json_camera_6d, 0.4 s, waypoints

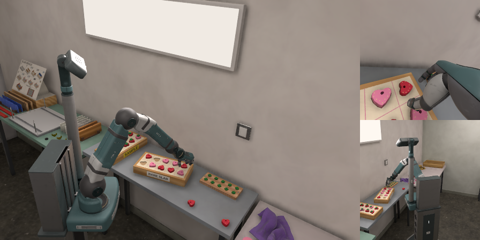R 32 270 1643, -14 71 70, 96 -9 28, 33, tips 15 14 124, 15 80 126, 7 44 69. Camera 1081, 6 -89 -46
{"arm": {"position": [0.032, 0.270, 1.643], "rotation": [-0.254, -0.704, 0.663, 0.957, -0.086, 0.276], "gripper": 0.033, "thumb": [0.015, 0.014, 0.124], "index": [0.015, 0.080, 0.126], "middle": [0.007, 0.044, 0.069]}}

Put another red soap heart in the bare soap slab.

{"arm": {"position": [0.047, 0.322, 1.560], "rotation": [-0.606, -0.325, 0.727, 0.796, -0.236, 0.558], "gripper": 0.034, "thumb": [0.015, 0.014, 0.124], "index": [0.015, 0.080, 0.126], "middle": [0.007, 0.044, 0.074]}}
